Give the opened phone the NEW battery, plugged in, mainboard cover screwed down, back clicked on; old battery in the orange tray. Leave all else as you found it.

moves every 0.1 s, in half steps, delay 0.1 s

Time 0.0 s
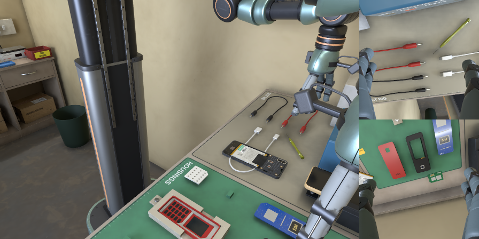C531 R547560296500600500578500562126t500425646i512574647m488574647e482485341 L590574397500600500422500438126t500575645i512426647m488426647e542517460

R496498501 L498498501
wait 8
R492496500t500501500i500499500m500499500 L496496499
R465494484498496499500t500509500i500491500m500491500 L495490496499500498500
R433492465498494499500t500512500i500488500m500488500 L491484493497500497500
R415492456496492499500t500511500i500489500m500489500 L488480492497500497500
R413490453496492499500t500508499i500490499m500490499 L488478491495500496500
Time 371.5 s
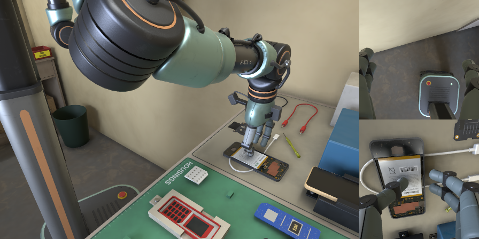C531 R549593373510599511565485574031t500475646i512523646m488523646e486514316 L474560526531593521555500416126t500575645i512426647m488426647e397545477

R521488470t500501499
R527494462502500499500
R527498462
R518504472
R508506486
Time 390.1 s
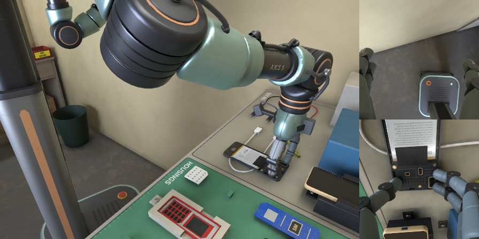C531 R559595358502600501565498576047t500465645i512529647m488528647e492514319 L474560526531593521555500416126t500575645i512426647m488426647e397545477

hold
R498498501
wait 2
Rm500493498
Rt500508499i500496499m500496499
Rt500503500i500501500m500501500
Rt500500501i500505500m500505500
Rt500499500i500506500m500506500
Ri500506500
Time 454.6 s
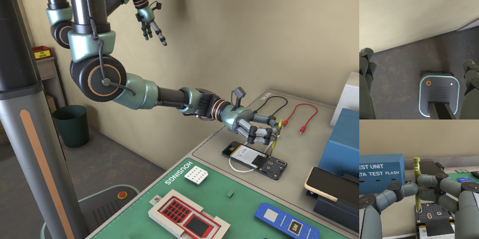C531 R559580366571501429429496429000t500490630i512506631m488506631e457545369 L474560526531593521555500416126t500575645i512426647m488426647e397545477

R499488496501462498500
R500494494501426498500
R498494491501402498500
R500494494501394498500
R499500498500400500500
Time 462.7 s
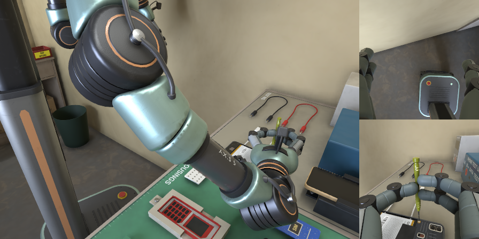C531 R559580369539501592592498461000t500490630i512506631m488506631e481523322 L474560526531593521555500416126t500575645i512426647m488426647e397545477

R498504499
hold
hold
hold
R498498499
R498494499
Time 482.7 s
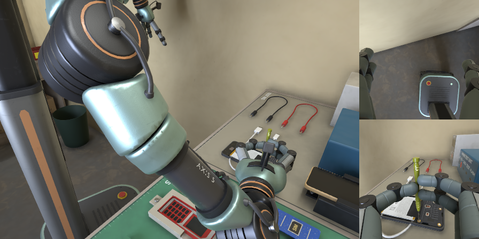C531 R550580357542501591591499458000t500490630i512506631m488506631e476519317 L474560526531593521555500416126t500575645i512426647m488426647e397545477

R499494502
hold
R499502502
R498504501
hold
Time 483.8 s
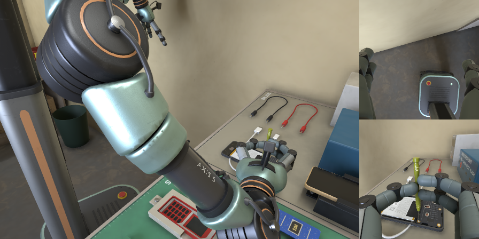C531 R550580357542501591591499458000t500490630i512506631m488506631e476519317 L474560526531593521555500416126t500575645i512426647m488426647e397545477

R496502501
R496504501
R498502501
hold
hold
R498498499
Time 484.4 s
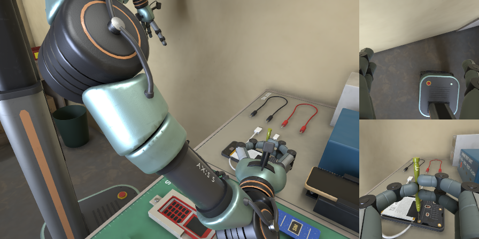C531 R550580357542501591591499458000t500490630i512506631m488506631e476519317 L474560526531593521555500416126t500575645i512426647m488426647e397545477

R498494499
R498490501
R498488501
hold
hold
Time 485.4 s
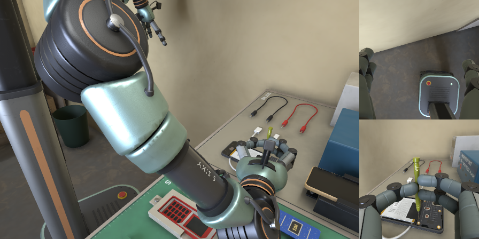C531 R550580357542500591591498458000t500490630i512506631m488506631e476518316 L474560526531593521555500416126t500575645i512426647m488426647e397545477

R498504501
R498504499
R498502499
hold
hold
R496500499498518499500
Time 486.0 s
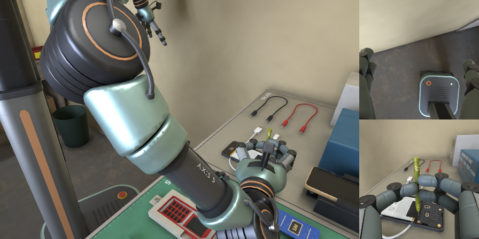C531 R550581357542500591591498458000t500490630i512506631m488506631e476519318 L474560526531593521555500416126t500575645i512426647m488426647e397545477

R494502498498536499500
R492502500500546500500
R492502500500546500500
R494502500500546500500
R496502499500546500500
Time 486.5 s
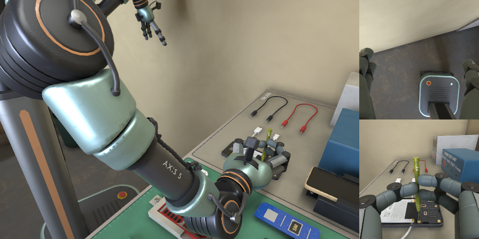C531 R550581357565500576576498435000t500490630i512506631m488506631e466516313 L474560526531593521555500416126t500575645i512426647m488426647e397545477

R496502499500548500500
R496502501499548502500
R496502501499548502500
R496502501499546502500
R496502501500546500500
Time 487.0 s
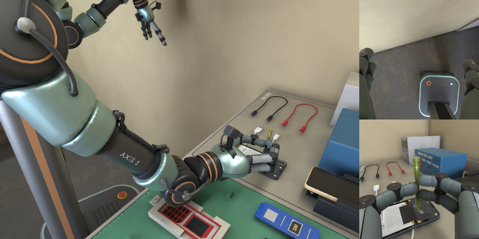C531 R550581357590500543543498410000t500490630i512506631m488506631e453517314 L474560526531593521555500416126t500575645i512426647m488426647e397545477

R496502501500546500500
R496502501500546500500
R498502501499546502500
R498502501499546502500
R497502503499546502500
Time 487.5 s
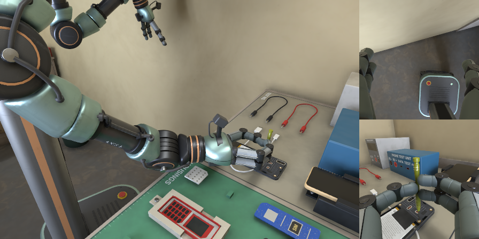C531 R550581356600500505505498400000t500490630i512506631m488506631e443524324 L474560526531593521555500416126t500575645i512426647m488426647e397545477

R497502503500546500500
R498502501500548500500
R498502501500548500500
R497502503499546502500
R497502503499546502500
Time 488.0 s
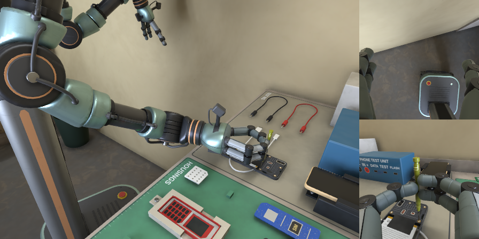C531 R550581355593500465465498407000t500490630i512506631m488506631e440535342 L474560526531593521555500416126t500575645i512426647m488426647e397545477

R499502502502546501500
R499500502502548501500
R499500502500544500500
R500498500500530500500
R499494498
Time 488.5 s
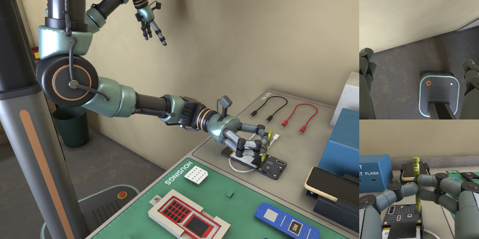C531 R549581355572500431431498428000t500490630i512506631m488506631e448542359 L474560526531593521555500416126t500575645i512426647m488426647e397545477

R499490498
R499486498500494500500
R499488496500462500500
R500492494501426498500
R496496493501402498500
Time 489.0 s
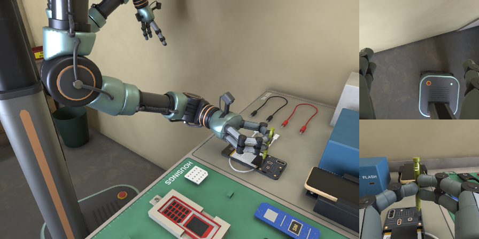C531 R550579355575500434434498425000t500490630i512506631m488506631e446541356 L474560526531593521555500416126t500575645i512426647m488426647e397545477

R497496495500394500500
R499500496500398500500
R502502499500406500500
R502502499499412502500
R502500499500414500500
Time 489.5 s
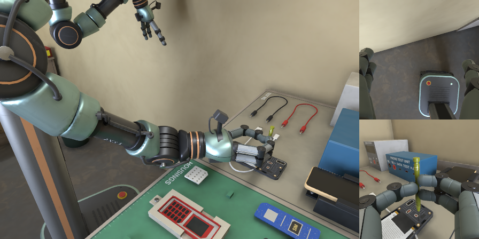C531 R550578356599500515515498401000t500490630i512506631m488506631e446521319 L473560525531593521555500416126t500575645i512426647m488426647e397545477

R502498501500416500500
R501500502500426500500
R499502502499444502500
R498502501501464502500
hold
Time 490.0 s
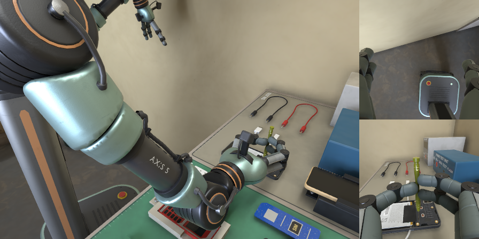C531 R550579357568501573573497432000t500490630i512506631m488506631e465513311 L474560525531593521555500416126t500575645i512426647m488426647e397545477

R497498503500496500500
hold
R498496501
R498498499
R498502499
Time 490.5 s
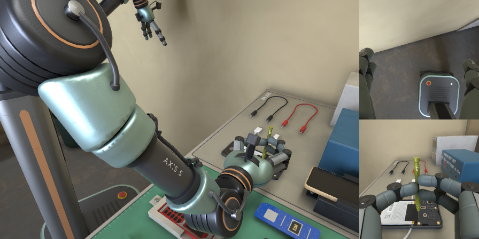C531 R550579357562501578578498438000t500490630i512506631m488506631e467514311 L474560526531593521555500416126t500575645i512426647m488426647e397545477

R498504501
hold
R498502501
R498504501
R498504501
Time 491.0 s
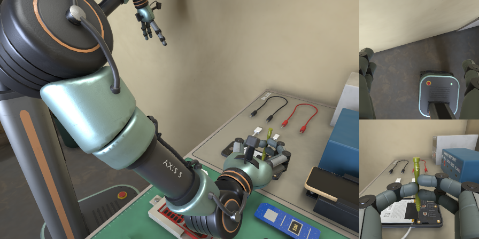C531 R550580357562501578578498438000t500490630i512506631m488506631e467515312 L474560526531593521555500416126t500575645i512426647m488426647e397545477

hold
R498500499
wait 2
R496502499500518500500
R494502500501536498500
R492502500500546500500
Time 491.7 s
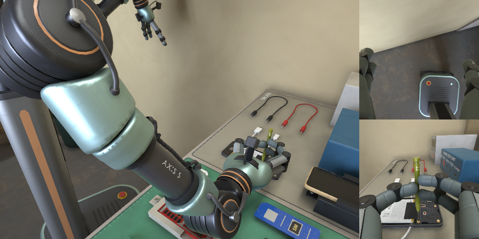C531 R550581357566500575575498434000t500490630i512506631m488506631e466515313 L474560526531593521555500416126t500575645i512426647m488426647e397545477

R494502500500546500500
R496502501499546502500
R496502501499546502500
R496502501499546502500
R496502501500546500500
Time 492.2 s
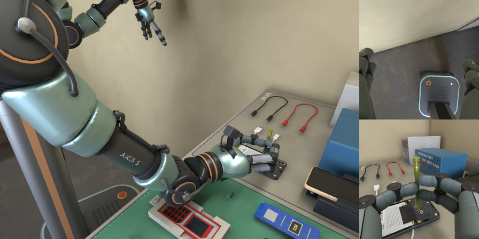C531 R550581357590500544544498410000t500490630i512506631m488506631e454516314 L474560526531593521555500416126t500575645i512426647m488426647e397545477

R496502501500546500500
R496502501499546502500
R498502501499546502500
R498502501500546500500
R497502503500548500500
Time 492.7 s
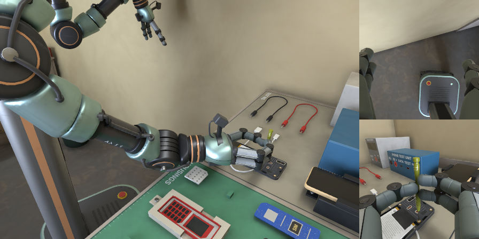C531 R550581356600500505505498400000t500490630i512506631m488506631e443524324 L474560526531593521555500416126t500575645i512426647m488426647e397545477

R497502503499548502500
R498502501499546502500
R498502501500546500500
R498502501502546501500
R498502501502544501500
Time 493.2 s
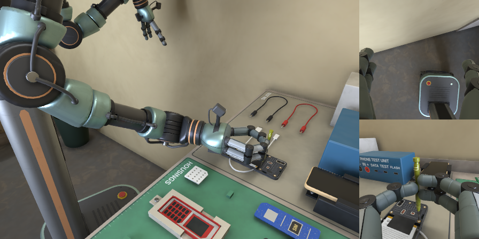C531 R550581356594500465465497406000t500490630i512506631m488506631e440535341 L474560526531593521555500416126t500575645i512426647m488426647e397545477

R500498500500528500500
R500494500499512502500
R499490498
R497488497500496500500
R499488496501462498500
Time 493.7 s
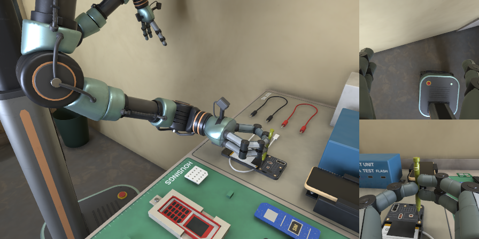C531 R550580355584501446446497416000t500490630i512506631m488506631e443539350 L474560526531593521555500416126t500575645i512426647m488426647e397545477

R501492496501428498500
R498496493500410500500
R498498493500408500500
R501500496500410500500
R502500499500414500500
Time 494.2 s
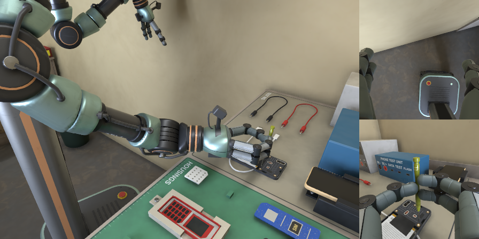C531 R550578356600500501501497400000t500490630i512506631m488506631e443524324 L473560526531593521555500416126t500575645i512426647m488426647e397545477

R502500501500416500500
R502498501502418501500
R501498502502418501500
R501498502500418500500
R499502502499432502500
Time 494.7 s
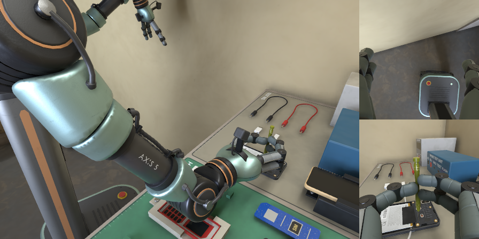C531 R550578357573500569569497427000t500490630i512506631m488506631e463513311 L474560526531593521555500416126t500575645i512426647m488426647e397545477

R499504502499452502500
R497502503499472502500
hold
hold
hold
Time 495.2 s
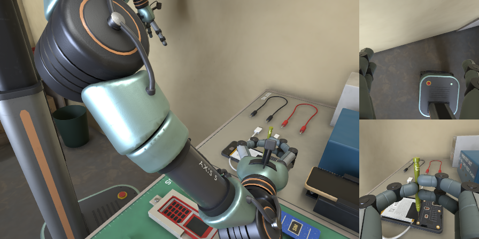C531 R550579357541501591591498459000t500490630i512506631m488506631e476518316 L474560526531593521555500416126t500575645i512426647m488426647e397545477

hold
hold
R498500501
R498502501
R498504501
R498504501
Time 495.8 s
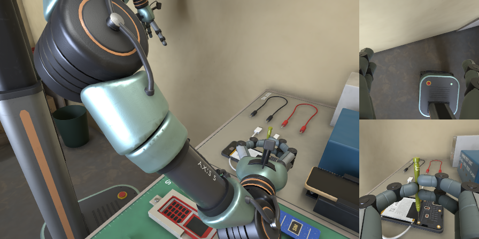C531 R550580357542501591591498458000t500490630i512506631m488506631e476518316 L474560526531593521555500416126t500575645i512426647m488426647e397545477

R498504501
R498502499
hold
hold
R498498499
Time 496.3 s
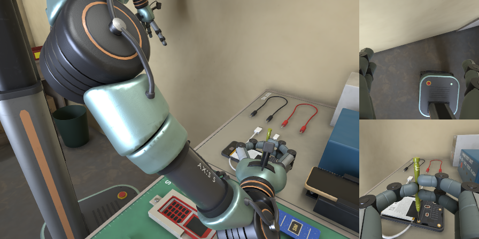C531 R550581358542501591591498458000t500490630i512506631m488506631e476519317 L474560526531593521555500416126t500575645i512426647m488426647e397545477

R498494499
hold
R498496501
R498500501
R498504501
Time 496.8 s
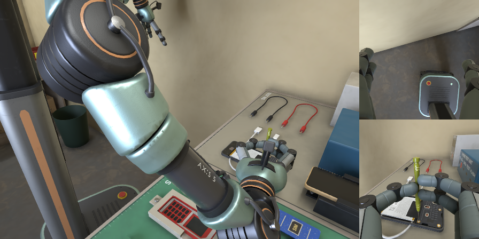C531 R550580357542501591591498458000t500490630i512506631m488506631e476519317 L474560526531593521555500416126t500575645i512426647m488426647e397545477

hold
hold
hold
R498498499
R498494499
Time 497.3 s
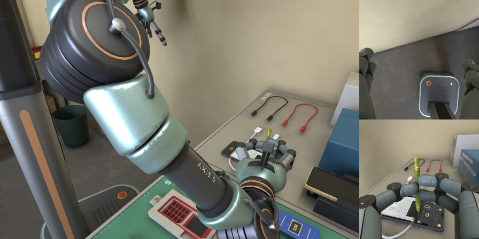C531 R550581358542501591591498458000t500490630i512506631m488506631e476519318 L474560526531593521555500416126t500575645i512426647m488426647e397545477

hold
R498496501501500498500
R498500501
R498504501
hold
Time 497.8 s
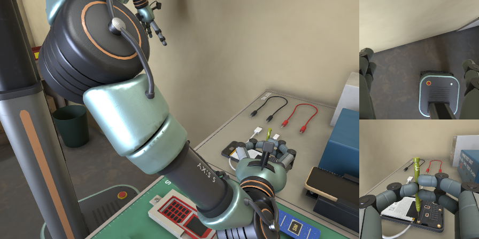C531 R550581358542500591591497458000t500490630i512506631m488506631e476519317 L474560526531593521555500416126t500575645i512426647m488426647e397545477

hold
Ri500482485
hold
R498500499500504500500
R496500499500518500500
R494502498500534500500
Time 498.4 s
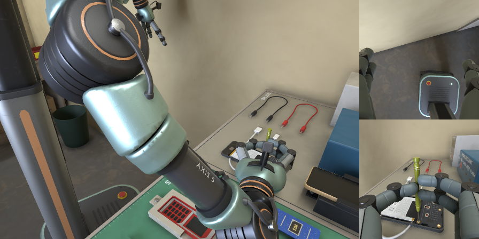C531 R550581358544500590590497456000t500490630i512506631m488506631e476519317 L474560526531593521555500416126t500575645i512426647m488426647e397545477

R492502498500544500500
R492502500500548500500
R494502500500548500500
R496502501499546502500
R496502501499546502500
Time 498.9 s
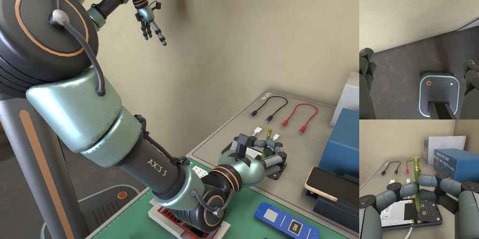C531 R550581357574500567567497426000t500490630i512506631m488506631e463515312 L474560526531593521555500416126t500575645i512426647m488426647e397545477

R496502501499546502500
R496502501500548500500
R496502501500548500500
R496502501500548500500
R496502501499546502500
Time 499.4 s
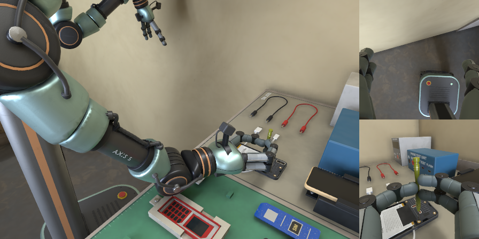C531 R550581357595500532532498405000t500490630i512506631m488506631e451518315 L474560526531593521555500416126t500575645i512426647m488426647e397545477

R496502501499546502500
R498502501499548502500
R498502501500548500500
R498502501500544500500
R495502503500546500500
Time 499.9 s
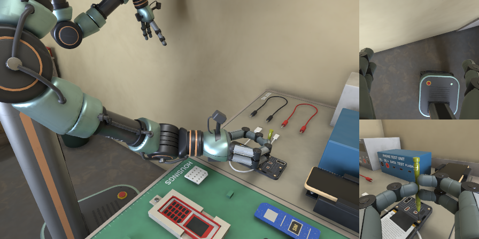C531 R550581356600500492492497400000t500490630i512506631m488506631e442527328 L474560526531593521555500416126t500575645i512426647m488426647e397545477

R498502501499546502500
R498502501501548502500
R498502501502546501500
R497502503500546500500
R498500501500546500500
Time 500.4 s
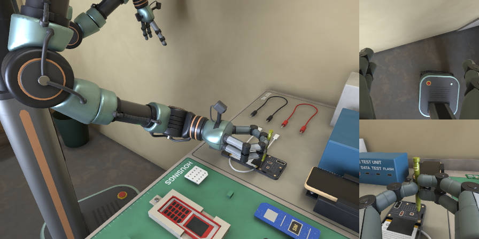C531 R549581355589500454454498411000t500490630i512506631m488506631e441536345 L474560526531593521555500416126t500575645i512426647m488426647e397545477

R499500502499546502500
R499500502500544500500
R500498500500528500500
R499494498502512501500
R499490498
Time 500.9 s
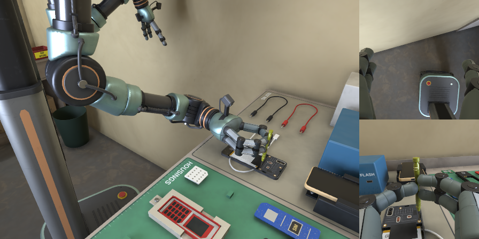C531 R549580355569500428428497431000t500490630i512506631m488506631e449543360 L474560526531593521555500416126t500575645i512426647m488426647e397545477

R499486498500494500500
R499488496501462498500
R500492494499426498500
R498496493499404498500
R497498495500392500500
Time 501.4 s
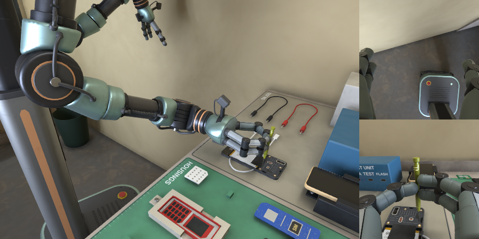C531 R550578355589500454454497411000t500490630i512506631m488506631e443538349 L474560526531593520555500416126t500575645i512426647m488426647e397545477

R499500496499396502500
R501500498499406502500
R502500499500412500500
R502500501500416500500
R502500501500418500500
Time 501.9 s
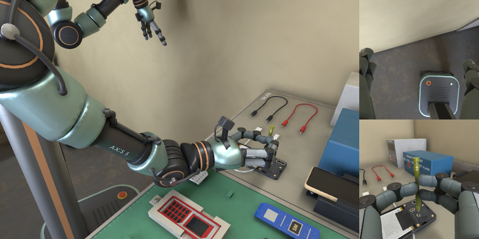C531 R550578356593500538538497407000t500490630i512506631m488506631e450517315 L474560526531593521555500416126t500575645i512426647m488426647e397545477

R502500501502426501500
R499502502501442502500
R497502503499464502500
hold
R496496501500496500500
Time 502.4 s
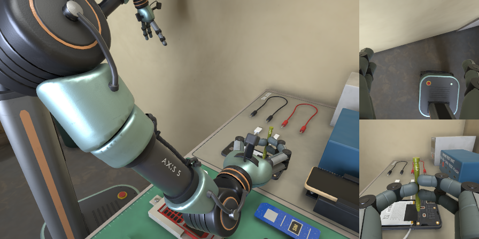C531 R550579357563501578578498437000t500490630i512506631m488506631e467514311 L474560526531593521555500416126t500575645i512426647m488426647e397545477

hold
hold
R499502502
R499504502
R498504501
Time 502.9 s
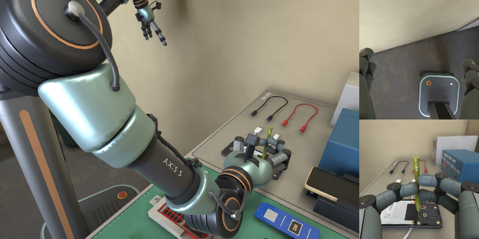C531 R550579357562501578578498438000t500490630i512506631m488506631e467514312 L474560526531593521555500416126t500575645i512426647m488426647e397545477

R498502501
R498504501
R498504499
hold
hold
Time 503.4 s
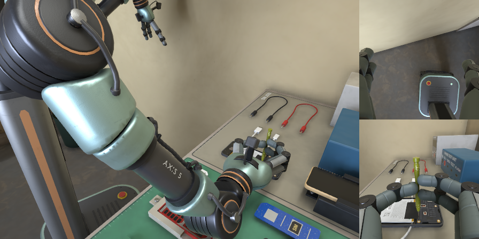C531 R550581357562500578578498438000t500490630i512506631m488506631e467516313 L474560526531593521555500416126t500575645i512426647m488426647e397545477

R496500501500518500500
R494502500500536500500
R492502500500546500500
R494502500500546500500
R496502501499546502500
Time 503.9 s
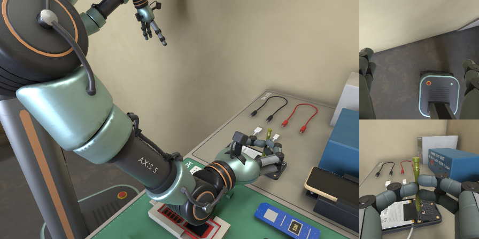C531 R550581357579500561561498421000t500490630i512506631m488506631e461515312 L474560526531593521555500416126t500575645i512426647m488426647e397545477

R496502501499548502500
R496502501500546500500
R496502501500546500500
R498502501499546502500
R498502501499546502500
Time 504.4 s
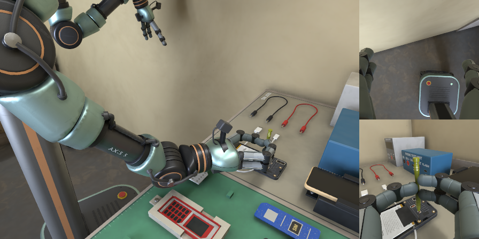C531 R550581356597500525525498403000t500490630i512506631m488506631e449519317 L474560526531593521555500416126t500575645i512426647m488426647e397545477

R498502501500546500500
R496502501500546500500
R498502501500546500500
R498502501499546502500
R498502501499546502500
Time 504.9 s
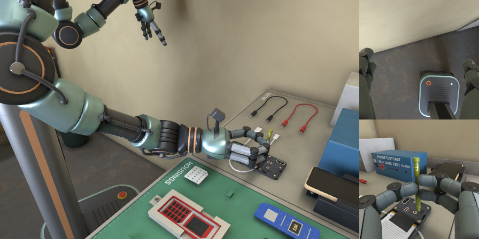C531 R550581356599500484484498401000t500490630i512506631m488506631e441529331 L474560526531593521555500416126t500575645i512426647m488426647e397545477

R498502501502548501500
R498502501500548500500
R499500502500544500500
R500498500500528500500
R501494498
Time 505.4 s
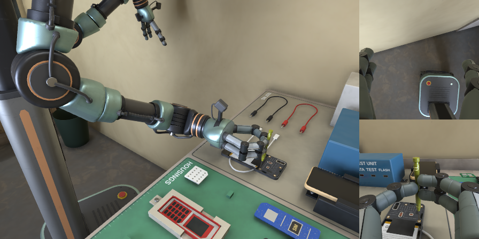C531 R549581356585500448448498415000t500490630i512506631m488506631e442538349 L474560526531593521555500416126t500575645i512426647m488426647e397545477

R499490498
R499486498500494500500
R499488496500462500500
R499492496501428498500
R498498493500410500500
